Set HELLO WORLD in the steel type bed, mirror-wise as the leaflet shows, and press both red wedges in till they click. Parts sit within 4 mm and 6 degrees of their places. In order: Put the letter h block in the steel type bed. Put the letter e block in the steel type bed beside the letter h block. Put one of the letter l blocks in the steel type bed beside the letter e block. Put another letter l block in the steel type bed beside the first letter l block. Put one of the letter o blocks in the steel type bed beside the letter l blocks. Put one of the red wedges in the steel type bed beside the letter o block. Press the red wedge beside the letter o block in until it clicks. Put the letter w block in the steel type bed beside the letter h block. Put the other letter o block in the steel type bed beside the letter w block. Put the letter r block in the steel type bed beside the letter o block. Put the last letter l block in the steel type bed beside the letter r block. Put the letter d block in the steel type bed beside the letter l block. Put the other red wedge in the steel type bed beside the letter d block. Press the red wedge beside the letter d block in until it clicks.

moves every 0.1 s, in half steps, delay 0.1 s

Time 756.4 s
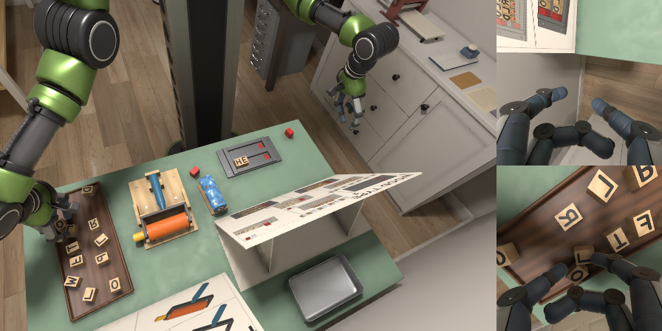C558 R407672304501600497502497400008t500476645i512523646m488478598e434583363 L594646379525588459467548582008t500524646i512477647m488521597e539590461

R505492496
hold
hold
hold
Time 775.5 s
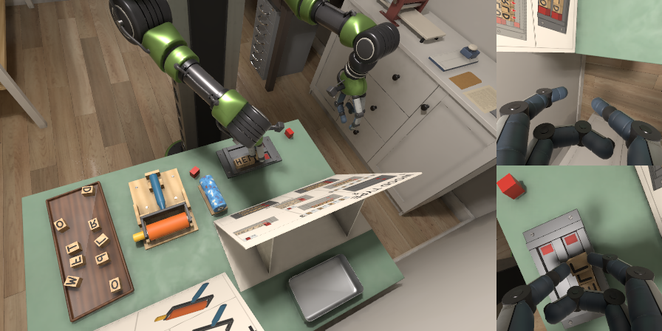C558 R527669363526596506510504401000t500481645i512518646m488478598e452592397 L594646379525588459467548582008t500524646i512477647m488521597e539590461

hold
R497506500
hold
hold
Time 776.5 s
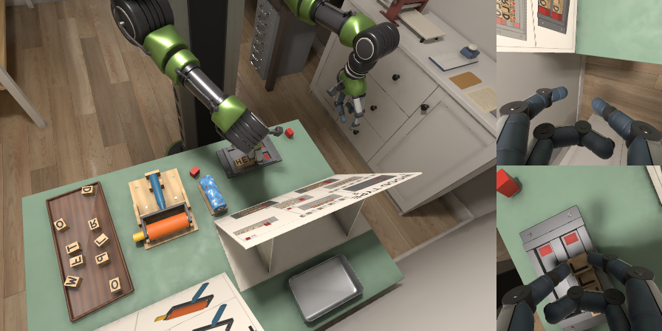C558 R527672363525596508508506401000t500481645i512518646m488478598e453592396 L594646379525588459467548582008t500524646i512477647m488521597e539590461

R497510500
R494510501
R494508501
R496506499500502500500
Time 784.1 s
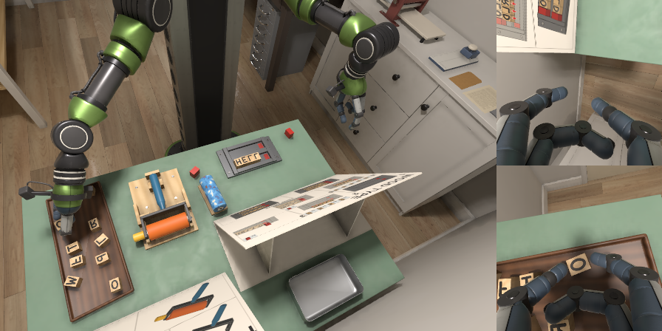C558 R405676306462588471460513591005t500478645i512521646m488478598e451592409 L594646379525588459467548582008t500524646i512477647m488521597e539590461

hold
Rt500502500i500497500
Rt500503500i500495500
Rt500504500i500494500
Rt500505500i500493499
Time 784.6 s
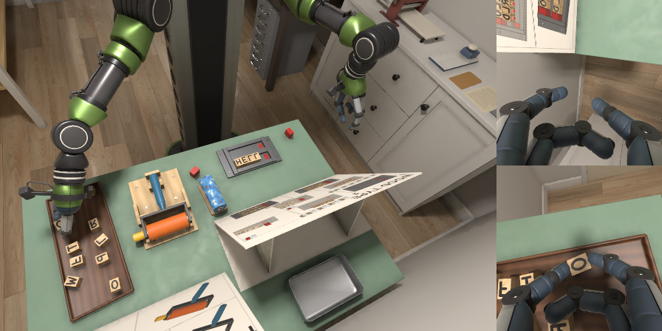C558 R405676306462588471460513591001t500480646i512519647m488478598e451592409 L594646379525588459467548582008t500524646i512477647m488521597e539590461

Rt500505499i500493498
Rt500505498i500493497
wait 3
R500492503
R500484503
R508468506503496500500
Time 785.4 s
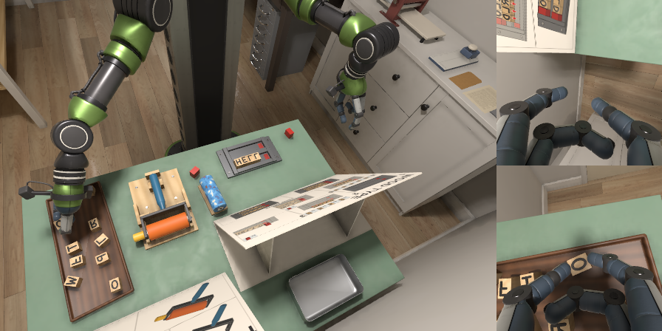C558 R405675306462588471460513591000t500481646i512518647m488478598e452592409 L594646379525588459467548582008t500524646i512477647m488521597e539590461

R520454510506490499500
R543442522514476501500
R568438536523460499500
R597440550531442498500
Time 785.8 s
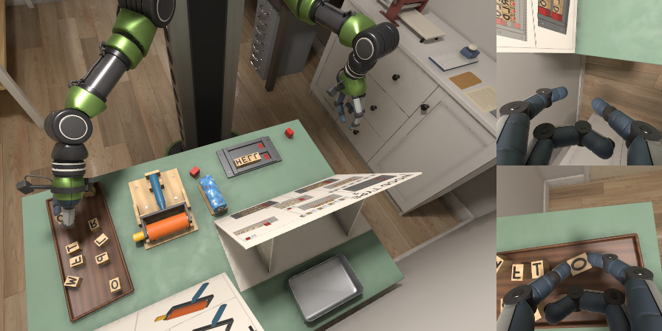C558 R408669307463589472455510589000t500481646i512519647m488478598e453591413 L594646379525588459467548582008t500524646i512477647m488521597e539590461

R619446561535428496500
R634452567536418495500
R638458570536414495500
R642468570534410491500
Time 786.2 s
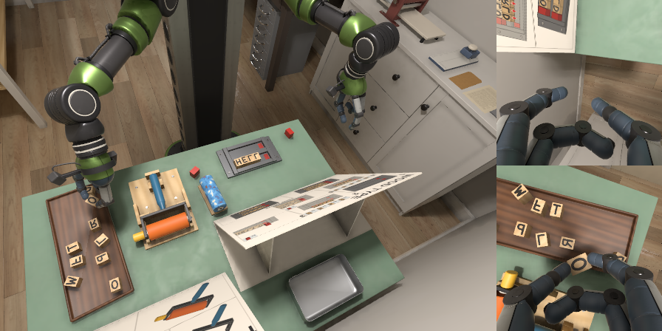C558 R429659318475594478422494562000t500481646i512519647m488478598e455590421 L594646379525588459467548582008t500524646i512477647m488521597e539590461

R642476570531408488500
R644486572529406484500
R643492569525404483500
R644496567520404480500
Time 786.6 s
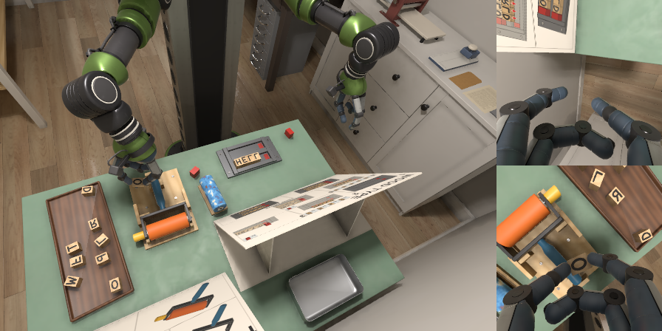C558 R450655329488598485402491520000t500481646i512519647m488478598e451589425 L594646379525588459467548582008t500524646i512477647m488521597e539590461

R644498567517404478500
R646500568513404475500
R646500568510402473500
R646506566507404470500
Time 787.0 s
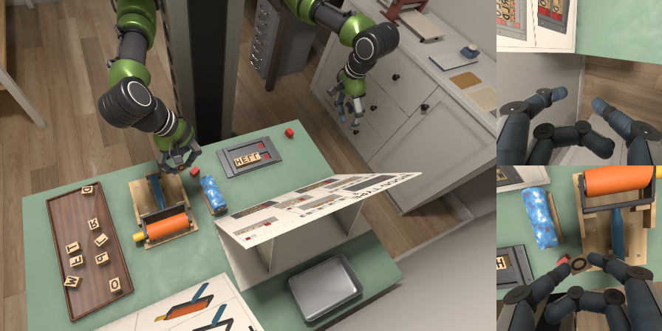C558 R477655341506600494409503459000t500481646i512519647m488478598e445589423 L594646379525588459467548582008t500524646i512477647m488521597e539590461

R647510564502404467500
R647518564498406466500
R647526564495408464500
R645532563491410461500
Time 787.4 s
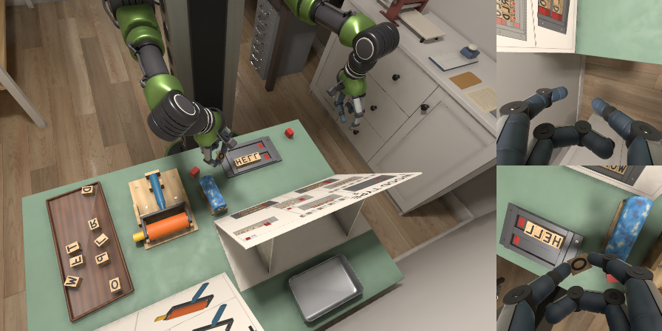C558 R502657352524597503446516418000t500481646i512519647m488478598e442591414 L594646379525588459467548582008t500524646i512477647m488521597e539590461

R641538562489414462500
R624542555487424463500
R601546545489438467500
R566546532492456477500
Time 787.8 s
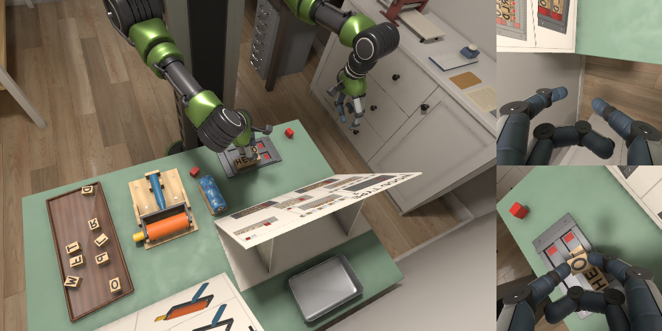C558 R522663361538592511488516402000t500481646i512519647m488478598e447592403 L594646379525588459467548582008t500524646i512477647m488521597e539590461

R537542517495472484500
R513534510
R500524503
hold
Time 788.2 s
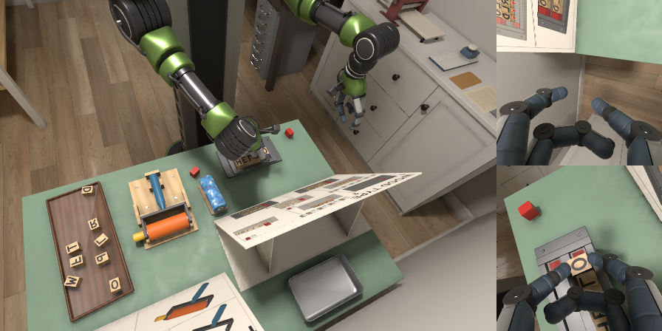C558 R531670365545588516510513401000t500481646i512519647m488478598e452592397 L594646379525588459467548582008t500524646i512477647m488521597e539590461

hold
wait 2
R500500500
R499502502500502500500
R499506502500504500500
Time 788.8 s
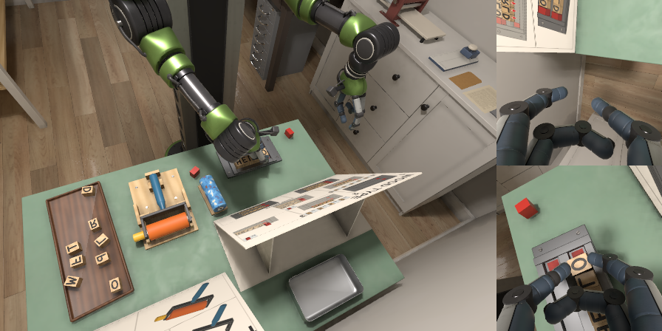C558 R531672365545588516510513401000t500481646i512519647m488478598e453592396 L594646379525588459467548582008t500524646i512477647m488521597e539590461

R498508503
R496510502500504500500
R496510499
R496508499
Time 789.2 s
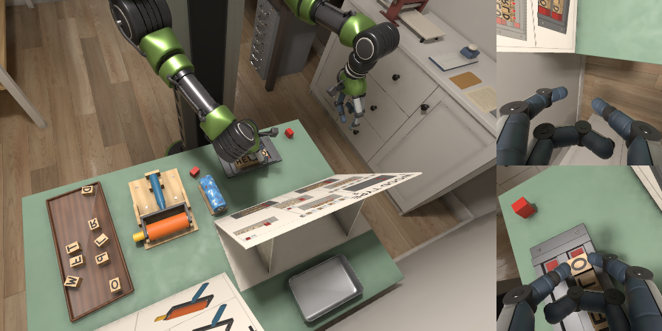C558 R531673365545588515508513401000t500481646i512519647m488478598e453592396 L594646379525588459467548582008t500524646i512477647m488521597e539590461

R496506499
hold
R497502500
hold
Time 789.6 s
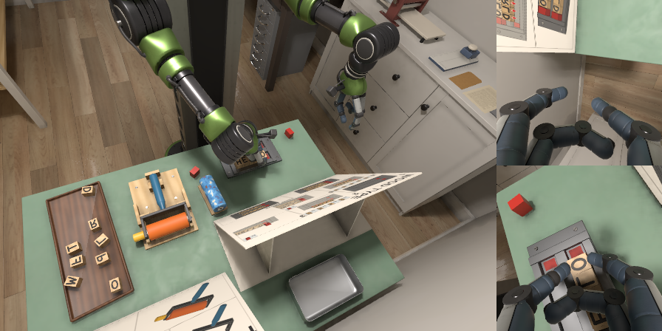C558 R530674365546588515508513401000t500481646i512518647m488478598e453592396 L594646379525588459467548582008t500524646i512477647m488521597e539590461

hold
hold
Rt500494500i500504500
Rt500489500i500507500
Rt500488499i500510500
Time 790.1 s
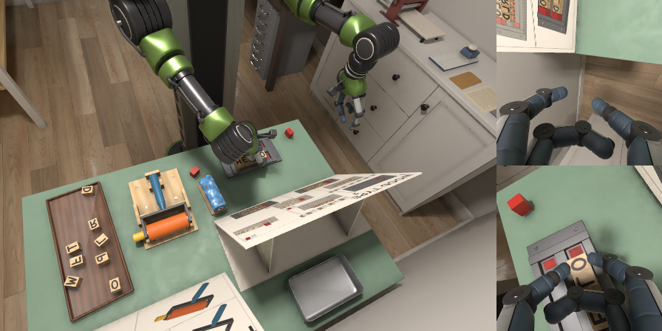C558 R530674365546588515508513401002t500480646i512519647m488478598e453592396 L594646379525588459467548582008t500524646i512477647m488521597e539590461

Rt500495500i500505500
Rt500502500i500499500
Rt500505500
Rt500505500
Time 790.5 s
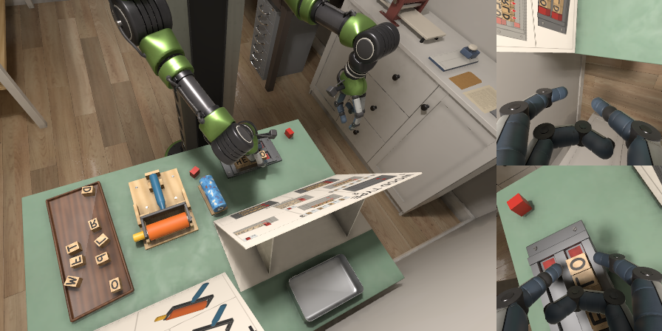C558 R530674364546588515508513401014t500471646i512526647m488478598e453592396 L594646379525588459467548582008t500524646i512477647m488521597e539590461

hold
hold
hold
R499492502 L491498498502508497500
R497484500 L481496496503518492500
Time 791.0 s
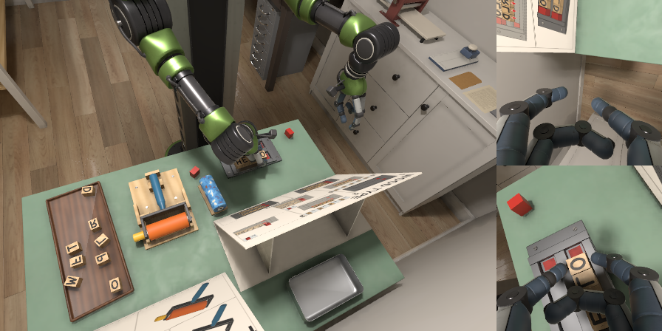C558 R530674365545588515508513401008t500476645i512523647m488478598e453592396 L594646379525588459467548582008t500524646i512477647m488521597e539590461

R494468498497500498500 L460494490507534488500
R486454495492500497500 L442494484509550482500
R472438484485498494500 L424492478512566474500
R455426474477498491500 L412490474514578471500
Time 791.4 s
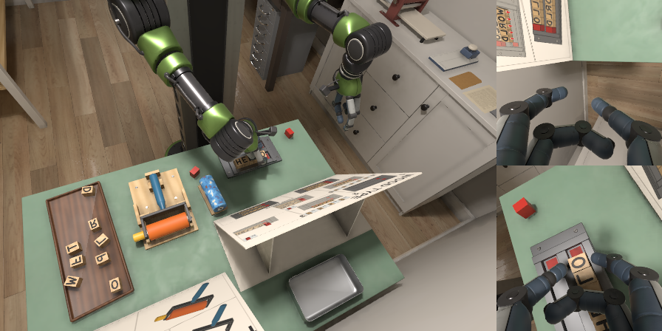C558 R529670364546588514508511401008t500476645i512523647m488478598e451592398 L589646378524588458484546587008t500524646i512477647m488521597e540590463

R435418460470498487500 L405486474515586469500
R419416448460498487500 L401484472515588469500
R406418438452496491500 L401484472513590470500
R397422431445496497500 L401486472511590471500
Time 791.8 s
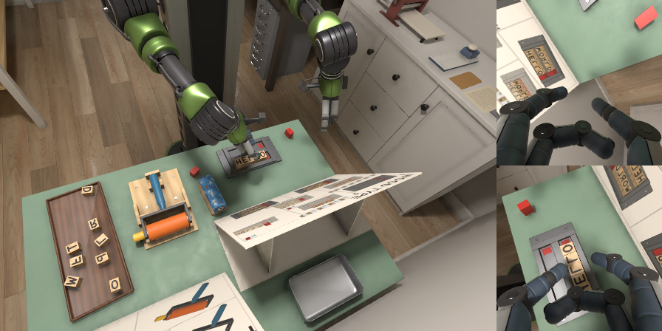C558 R522659359551586503509498400008t500476645i512523647m488478598e443592408 L576644374520588456527538588008t500524646i512477647m488521597e547589468

R389434425444496505500 L401490472512590474500
R382448420444496515500 L400492473511590476500
R379464415448496526500 L401494472509590477500
R377478411453494537500 L402498474508590479500
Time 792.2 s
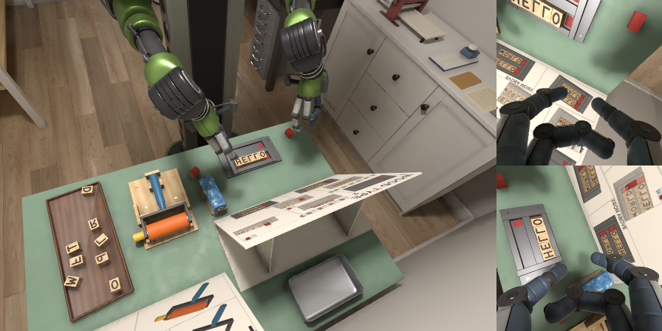C558 R503646345552582476512465407008t500476645i512523647m488478598e439590420 L557642368509589455578522559008t500524646i512477647m488521597e554589467

R376488408459494545500 L403500473504590481500
R375494407464494548500 L402500474502590481500
R373496406473494550500 L402498474499590482500
R373498406479492549500 L401498476496590482500
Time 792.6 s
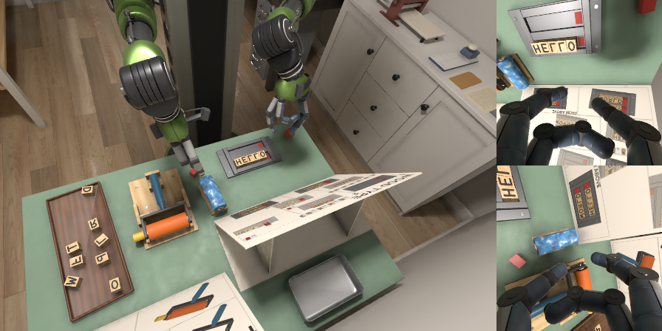C558 R482643329535583457525447419008t500476645i512523647m488478598e442590421 L540642363497590457599509512008t500524646i512477647m488521597e558589464

R373502406487490548500 L402498477495592484500
R374506404493490547500 L403500476496592485500
R376510403497488545500 L403504476498590483500
R376512405499488542500 L403512476500590483500
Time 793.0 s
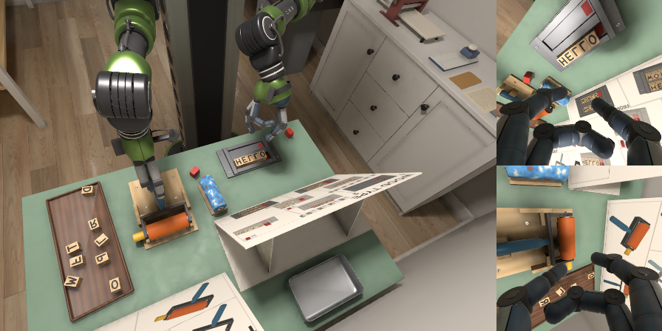C558 R460643313516585450544449426008t500476645i512523647m488478598e446591413 L523642359484590460592498460008t500524646i512477647m488521597e560590462

R384512411500488537500 L405522477505590484500
R396510423497490530500 L406532475509590484500
R421506442498492523500 L408542476514590485500
R446504462498494516500 L409550475515588486500
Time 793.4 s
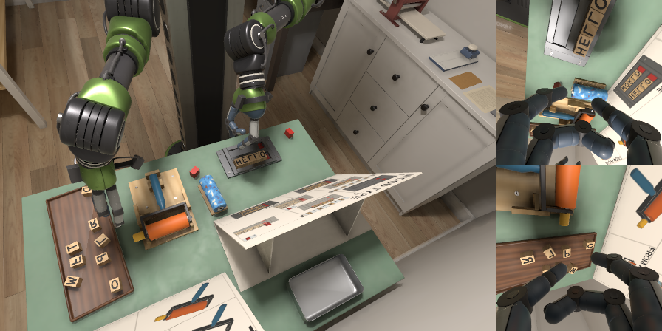C558 R440645298501587450558459430008t500476645i512523647m488478598e448592400 L507645355476594474559492419008t500524646i512477647m488521597e557591456

R470502480 L411558476518588489500
L413564476520586490500
L421566479522582494500
R500498500499500502500 L428564479520574497500
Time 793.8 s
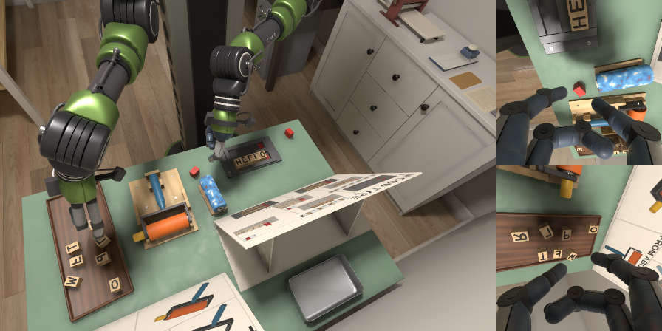C558 R433646293497586450563463432008t500476645i512523647m488478598e448592395 L491655351477597496511499401008t500524646i512477647m488521597e549592443

L445558484517558500500
L461550489513542502500
L479536495509524502500
L490524500
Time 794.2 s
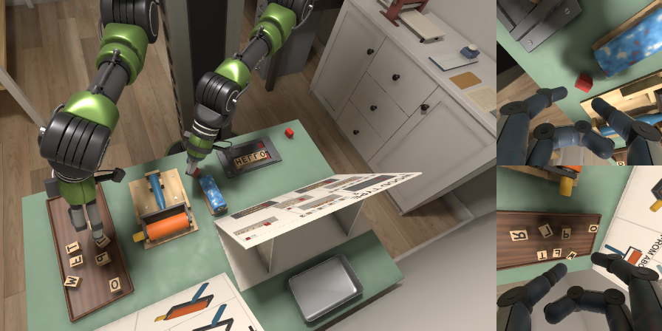C558 R433646292496586449563463432008t500476645i512523647m488478598e448592395 L481665348481597515474510404008t500524646i512477647m488521597e540590429

L496512502
L500506503
hold
hold
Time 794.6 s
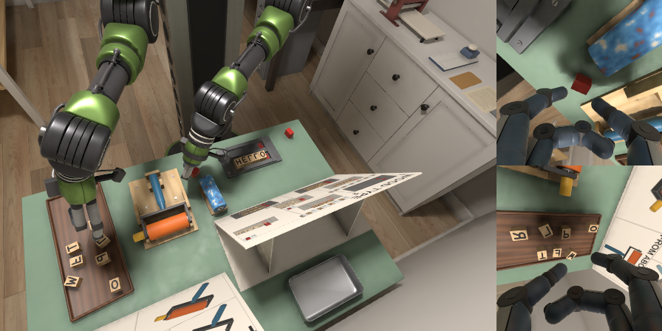C558 R433646292496586449563463432008t500476645i512523647m488478598e448592395 L480668348482597518469511406008t500524646i512477647m488521597e538590426

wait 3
R502498504
L502498504
hold
R502496504
hold
hold
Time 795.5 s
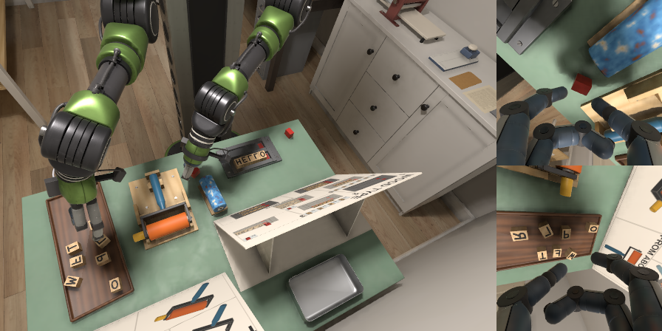C558 R433646292496586449563463432008t500476645i512523647m488478598e448592395 L480669348481597518469511406008t500524646i512477647m488521597e539590426

hold
L502504501500502500500
L502510501
L502520501
L502526501499502502500
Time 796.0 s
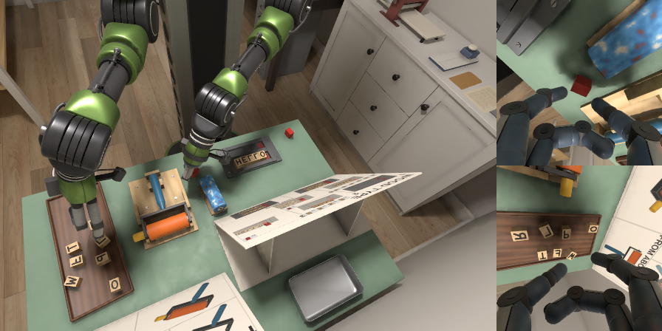C558 R433645293496586449563463432008t500476645i512523647m488478598e448592395 L480669348481597518468511406008t500524646i512477647m488521597e538589426

L500526503
L500520503
L500510503
hold
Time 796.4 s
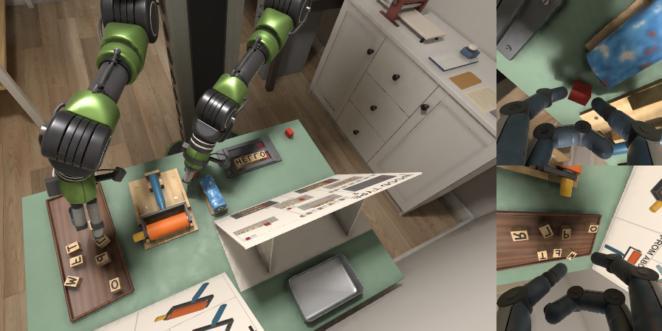C558 R433645292496586449563463432008t500476645i512523647m488478598e448592395 L480674348481597518467511406008t500524646i512477647m488521597e538589425

hold
Lt500495500i500505500
hold
hold
hold
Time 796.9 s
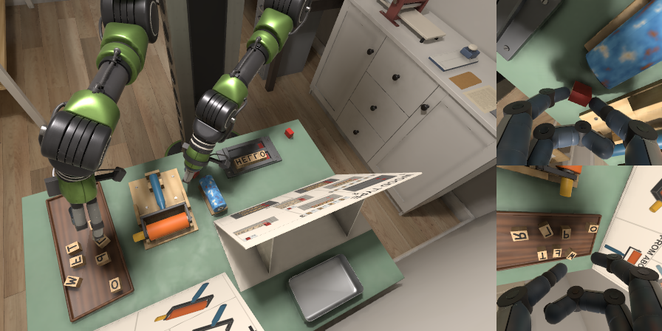C558 R433645292496586449563463432008t500476645i512523647m488478598e448592395 L480674348481597518467511406002t500520646i512481647m488521597e538589425

Li500502499
Lt500498499i500503499
Lt500497499i500504499
Lt500496499i500504499
Li500505499
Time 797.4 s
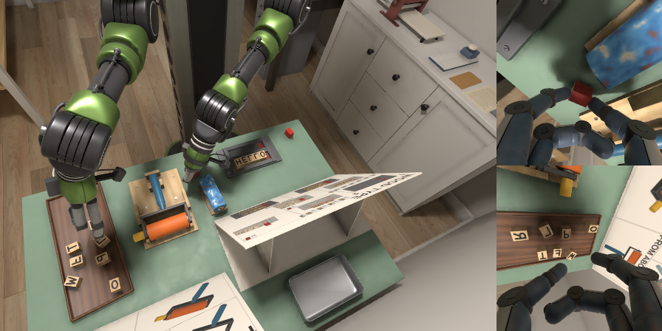C558 R433645292496586449563463432008t500476645i512523647m488478598e448592395 L480674348481597518467511406001t500519645i512481647m488521597e538589425

hold
hold
L500492503i500506498
L502484501
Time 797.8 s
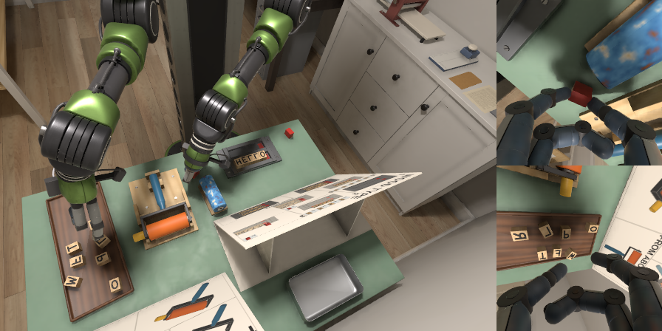C558 R433645292496586449563463432008t500476645i512523647m488478598e448592395 L480674348481597518467511406000t500519645i512482647m488521597e538589425

L505470504497498500500
L512460507494494501500
L528452513489486504500
L546452522481476508500
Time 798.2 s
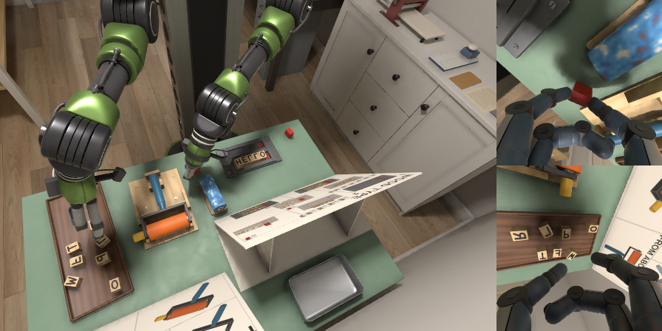C558 R433646292496586449563463432008t500476645i512523647m488478598e448592395 L481669348480597516469509405000t500519646i512482647m488521597e539590427

L572456531472462514500
L593460539467450521500
L613466546468440523500
L624472547475436524500
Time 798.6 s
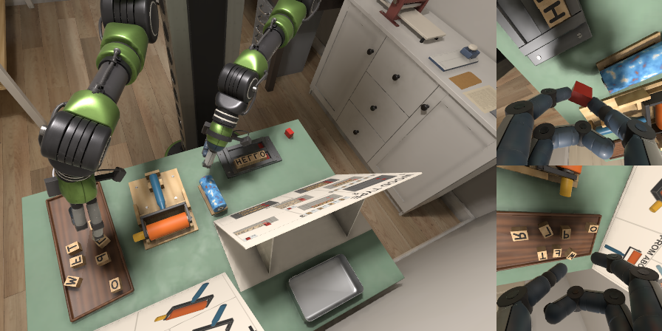C558 R433645293496586449563463432008t500476645i512523647m488478598e448592395 L493662352471596495491492401000t500519646i512482647m488521597e549592444

L635484550488432519500
L641494548503430512500
L644504547522430504500
L642514543536432499500
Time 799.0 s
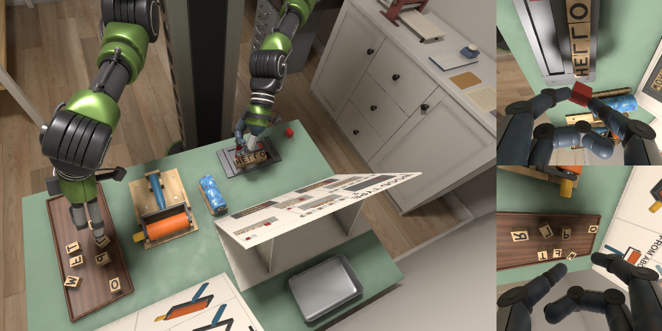C558 R433645293496586449563463432008t500476645i512523647m488478598e448592395 L512659359466592479525487404000t500519646i512482647m488521597e558589465

R499500502 L623524536540440497500
L599534531538450496500
L563538519529464494500
L534538511521478495500
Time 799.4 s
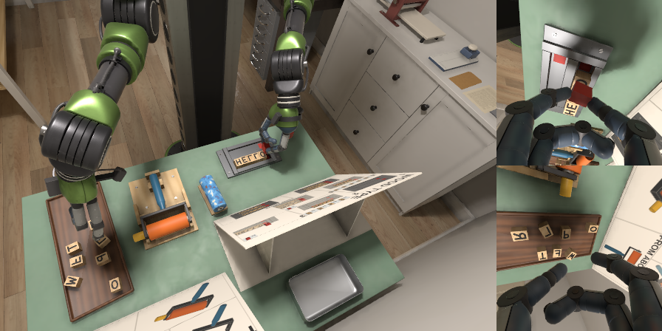C558 R433645293496586449563463432008t500476645i512523647m488478598e448592395 L533663365472595486557505418000t500519646i512482647m488521597e554588470

L512532504
L502522501
L499512502
L499506502
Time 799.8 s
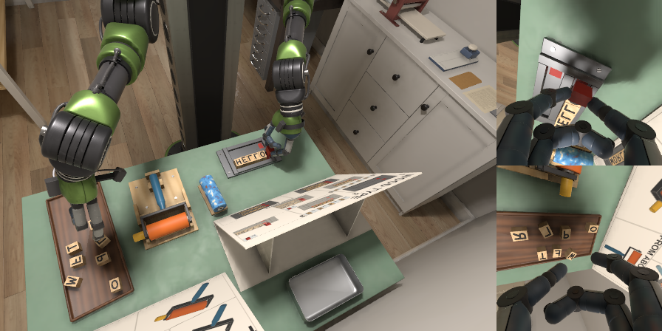C558 R433646292496586449563463432008t500476645i512523647m488478598e448592395 L537669366475597493565511425000t500519646i512482647m488521597e553589466

hold
L499500502
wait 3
L497500500500500497500
L494502501
